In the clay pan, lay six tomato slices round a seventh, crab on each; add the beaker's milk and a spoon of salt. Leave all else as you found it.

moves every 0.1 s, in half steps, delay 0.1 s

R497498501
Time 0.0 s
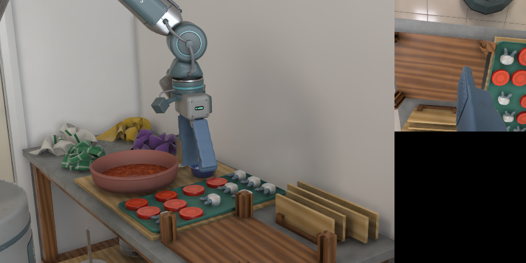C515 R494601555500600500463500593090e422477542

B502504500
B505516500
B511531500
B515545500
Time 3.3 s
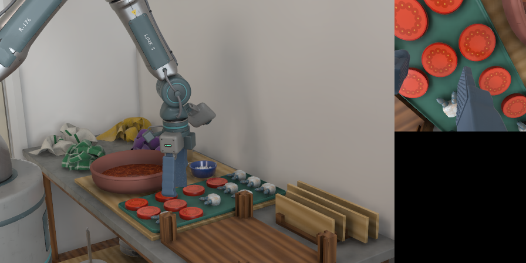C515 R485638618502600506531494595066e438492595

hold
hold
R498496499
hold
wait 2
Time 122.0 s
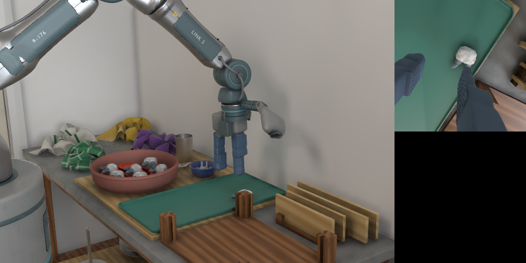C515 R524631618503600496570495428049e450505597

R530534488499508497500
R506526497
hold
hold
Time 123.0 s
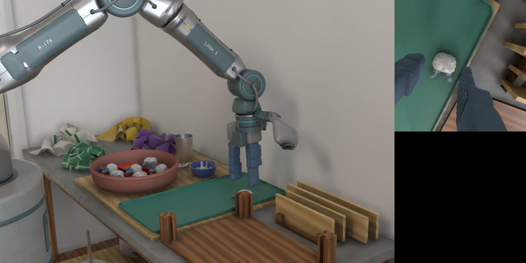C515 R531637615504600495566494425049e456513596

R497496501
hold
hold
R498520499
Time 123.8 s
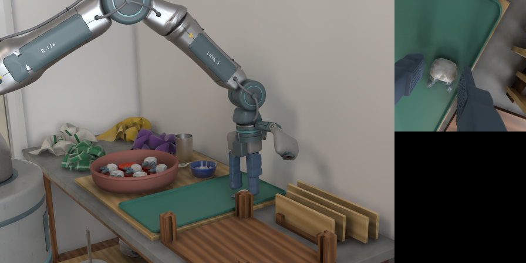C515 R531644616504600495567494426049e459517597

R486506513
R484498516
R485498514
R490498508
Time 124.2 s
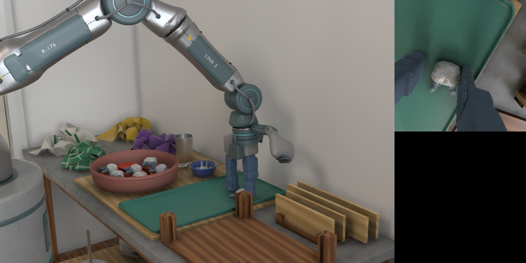C515 R528646618504600495567494426049e459517598

hold
hold
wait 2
R499500497
R499504497
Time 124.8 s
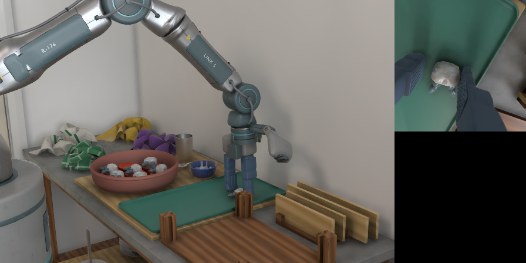C515 R528646619504600495567494426049e458517599

R499508497
hold
hold
hold
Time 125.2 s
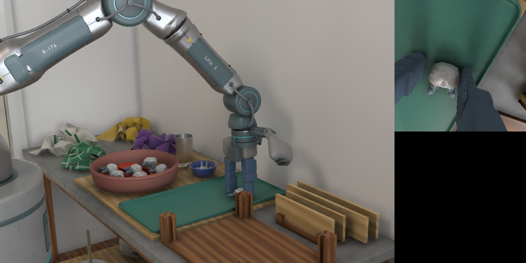C515 R528647619504600495567494426049e459518599

R497496501500500500487
hold
hold
R498498499
hold
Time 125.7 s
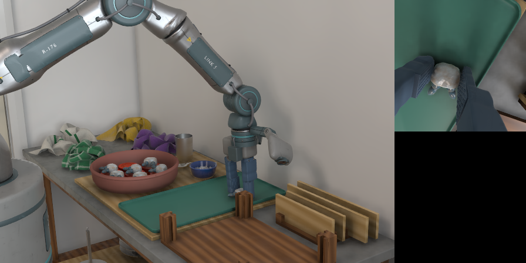C515 R528647619504600495567494426037e459518599

hold
hold
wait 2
R498498499500500500497
R498498499500500500496
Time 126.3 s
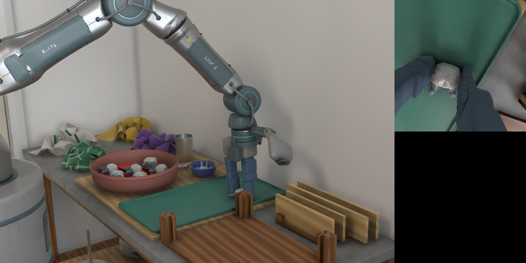C515 R528647619504600495567494426037e459518599

R498498499500500500509
hold
hold
hold
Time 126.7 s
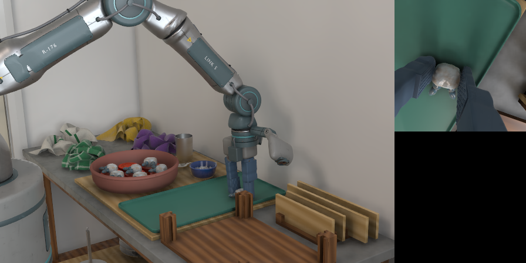C515 R528647619504600495567494426036e459518599

hold
hold
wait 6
R497470501
R496442502
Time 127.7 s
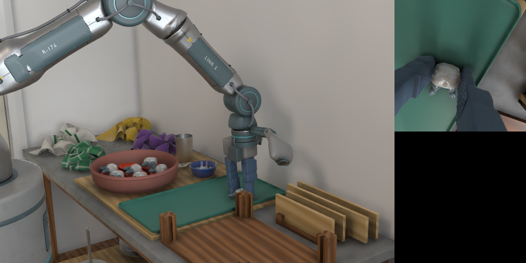C515 R528647619504600495567494426036e459518599

R485420510500494500500
R466422522500488500500
R444440544500478500500
R423468560502470501500
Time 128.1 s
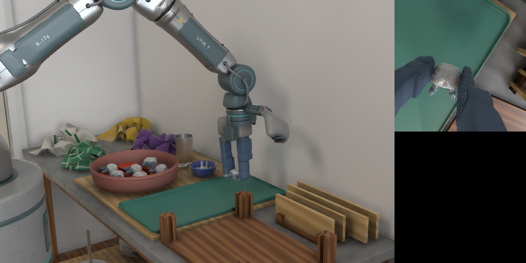C515 R524633622505600496571494429036e453509598

R411490569501466503500
R409496569501464503500
R407498571500464500500
R409498569500464500500
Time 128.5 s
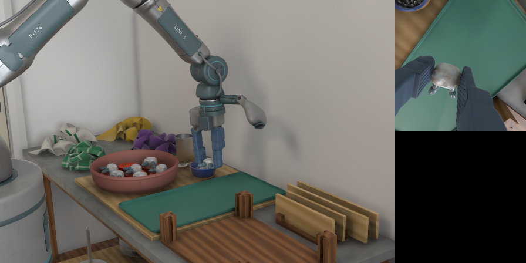C515 R506631635505600497586494449036e443501604

R409496569502464501500
R409496569501464503500
R409498569501464503500
R409498569502464501500
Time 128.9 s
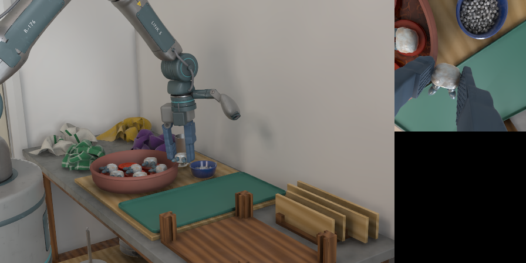C515 R487630649505600498596494472036e433496612

R409498569502464501500
R409498569502464501500
R409498569502464501500
R410496568502466501500
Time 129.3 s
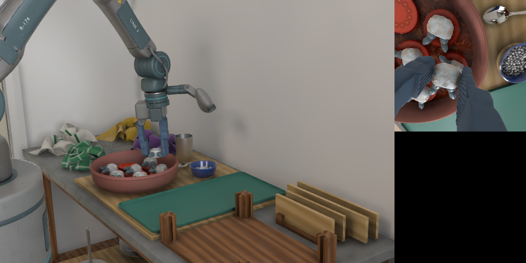C515 R469631664506600499600494498036e424493619

R411496566502466501500
R417500563502468501500
R438510547502476501500
R463518527500486500500
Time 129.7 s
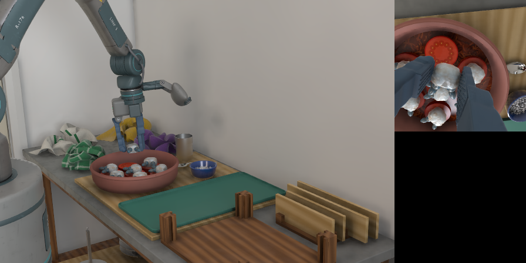C515 R451631677506600501598494521036e414492626

R486514508502494501500
R496504500502498501500
hold
hold
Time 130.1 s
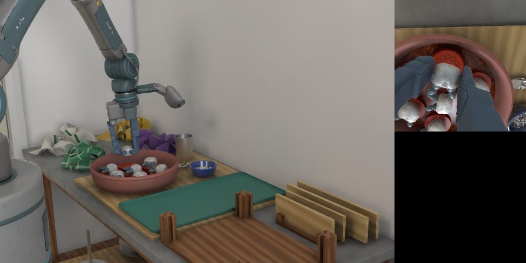C515 R448634679506600501596494526036e413494629

R498498499
hold
R499498497
R500498496
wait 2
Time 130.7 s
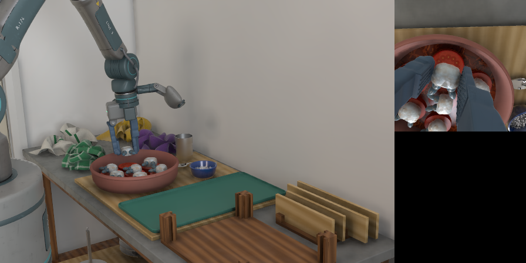C515 R448634679506600501597494526036e413494629

hold
R498518496
R499538495
R499542495
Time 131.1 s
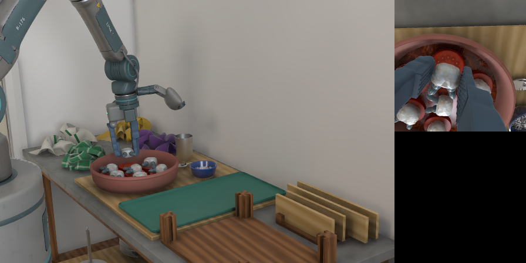C515 R448636679506600501597494525036e413495630

R499528497
R498512496
hold
hold
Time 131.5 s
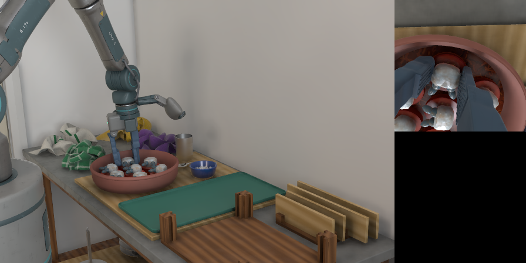C515 R448642679506600501597494525036e415499633

hold
hold
R499496497500500500507
hold
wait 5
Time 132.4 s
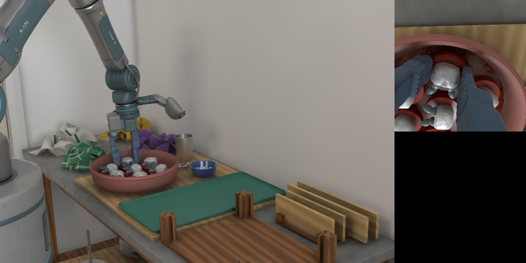C515 R448642679506600501597494525043e415498633

hold
R499482497
R499456497500498500500
R509434501500484500500
R525430508499460502500
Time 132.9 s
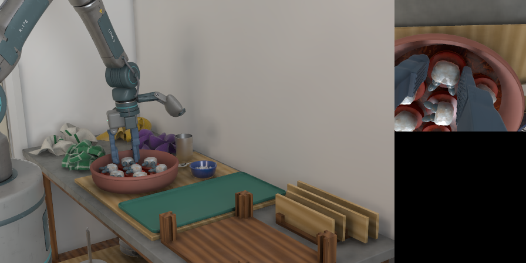C515 R448638679506600501596494526043e414496631

R543446514497440501500
R551470516497428501500
R553490517499422502493
R553496517499420502500
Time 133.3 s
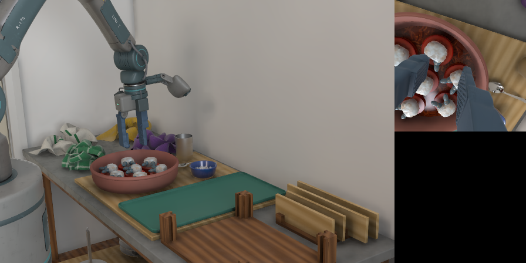C515 R455628682505600502580495559043e415494627

R554498515499420502500
R554496515500420500500
R552498514502422501500
R551498516502422501500
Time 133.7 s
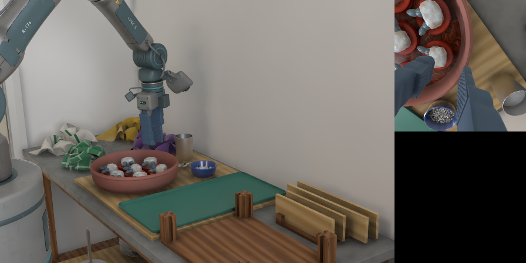C515 R467628686502600503535497593036e422499629

R551510516502422501500
R551526516503424499500
R540542512503440499500
R522548506503464499500
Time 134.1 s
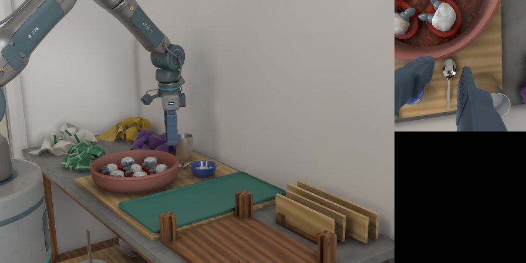C515 R477630689499600504481496598036e428506631

R506538501
R501516498
R499500497500500500500
R499496497
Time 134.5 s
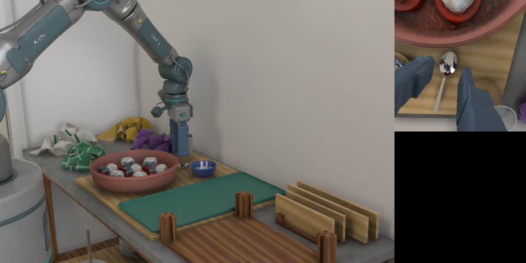C515 R480638691498600504466495594036e432512633

hold
hold
R500514496
R501532491
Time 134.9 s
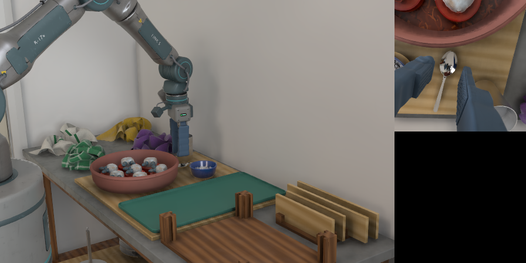C515 R480638691498600504465496594036e432513633

R500544493
R499540497
R498532499
R498522499
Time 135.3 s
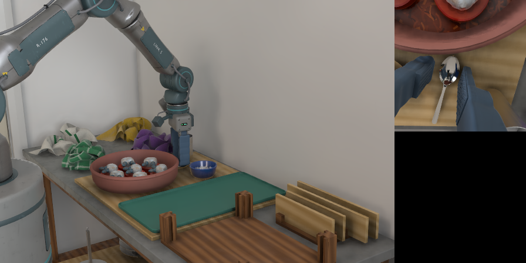C515 R481646690498600504466496594036e434517635

R499510497
hold
hold
R499500497500500500486
hold
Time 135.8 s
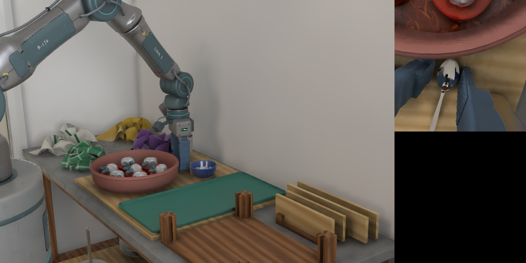C515 R481649690498600504466495594036e435519636

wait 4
R499500497500500500494
hold
hold
R499474497500498500490
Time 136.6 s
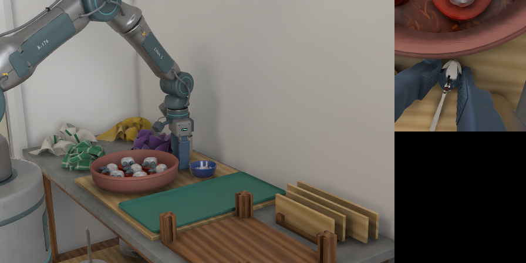C515 R481649690498600504465496594027e435519636

R501448494501492498500
R507434483499468497500
R513444470497442498500
R518462464496426500500
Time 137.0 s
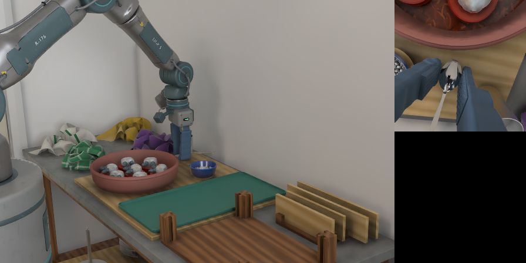C515 R482640688499600504452496588027e433514633

R521478464496424500500
R519490463496422500500
R519492463496422500500
R519494463496422500500
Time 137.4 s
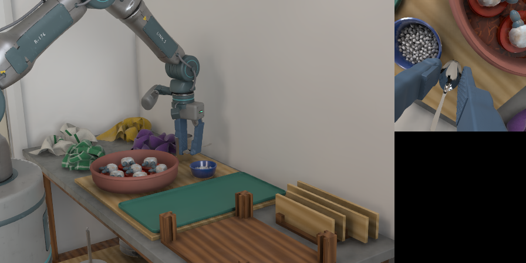C515 R486636681498600501413498549027e435511630

R519492463496422500500
R519492463495420501500
R521492464496420502500
R521494464495422504500
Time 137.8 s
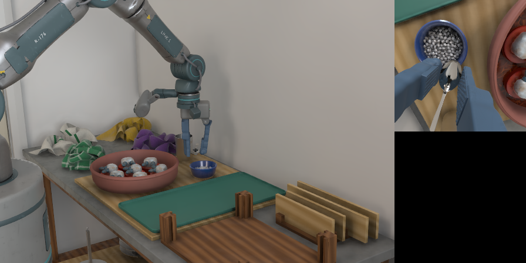C515 R490635674499600497400499495027e437510627

R518494464495428504500
R514494471496440502500
R509494480497456501500
R505496487497476501500
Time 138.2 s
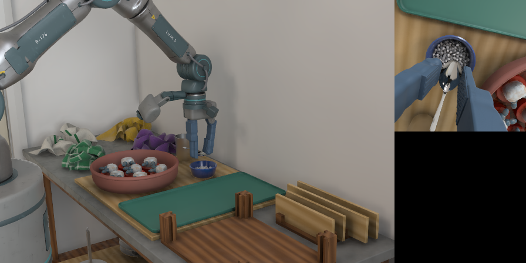C515 R494635668498600494414496450027e439510624

hold
hold
hold
hold
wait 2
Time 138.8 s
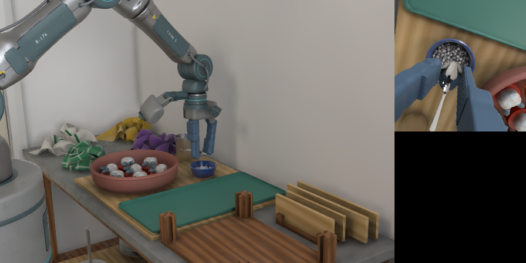C515 R495635668499600493417495444027e439510624

R499494497
hold
R498496496
hold
hold
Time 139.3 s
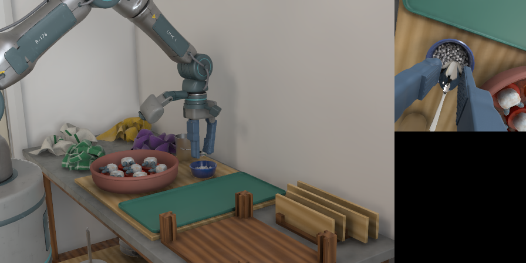C515 R495635667499600493417495444027e439510624

R503514495501496498500
R506530490502494497500
R503536490
R501526494
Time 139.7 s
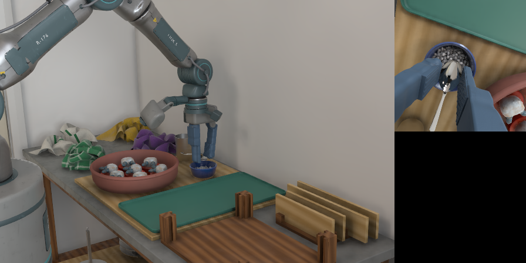C515 R496639667500600494418496442027e440512624

R499512497
hold
hold
R497496498503500499510
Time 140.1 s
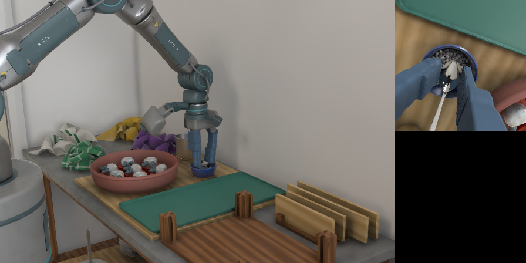C515 R496642666500600494418496442027e441513625

R498498499502500501506
R499498497500500500500
hold
R497494498
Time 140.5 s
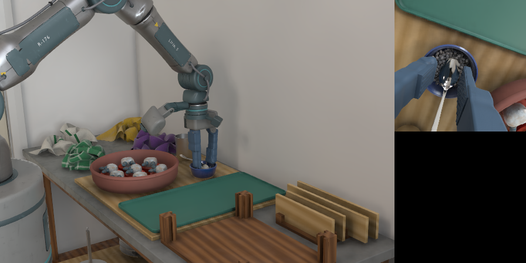C515 R496642666500600494418497442033e441513625

R498478499
R495460497500500500533
R484446488
R471446478
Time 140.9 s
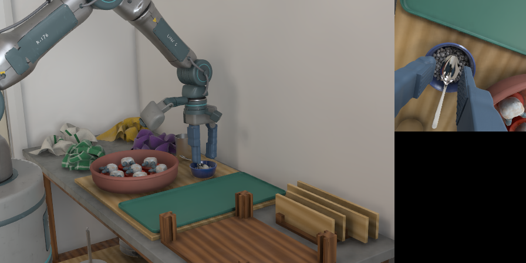C515 R495637666500600494418497442043e440511624

R467456476
R474470480
R485484489
hold
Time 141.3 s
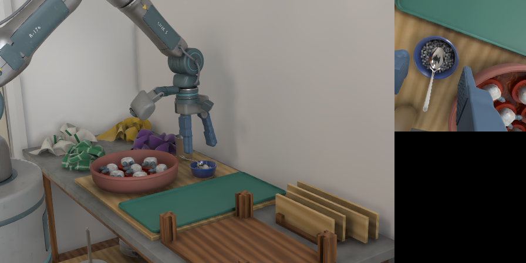C515 R490629662501600494418497442066e435502620

R498498496
hold
hold
hold
R492504525
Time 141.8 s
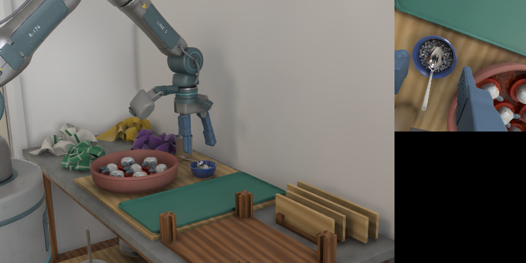C515 R490629662500600494418497442066e434502620

R486514556502498501460
R476522588501498503460
R473526598501498503460
R475522587501498503462
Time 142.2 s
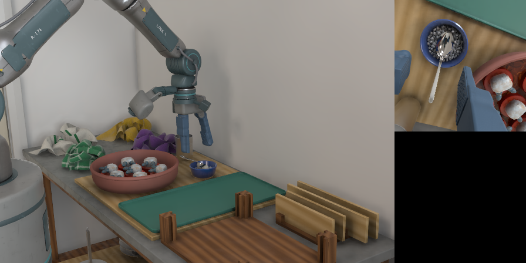C515 R487632672499600494419496442057e434506626

R483514562
R491504532
hold
hold
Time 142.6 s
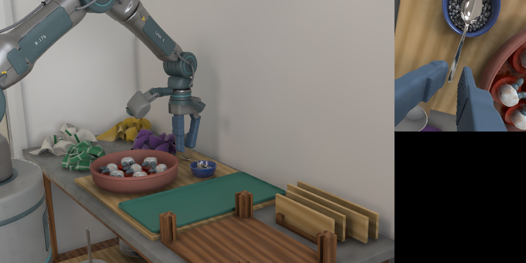C515 R483636686498600494420494441019e433514634

hold
hold
hold
hold
R500522496
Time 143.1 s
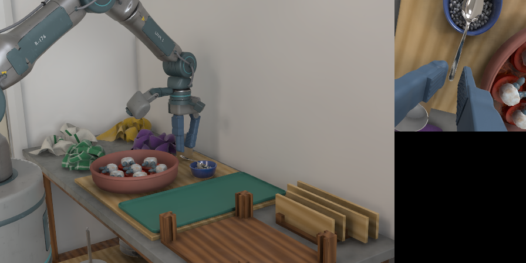C515 R483636686498600494420495441019e433514634

R501544494
R505552496
R507538500
R504522498
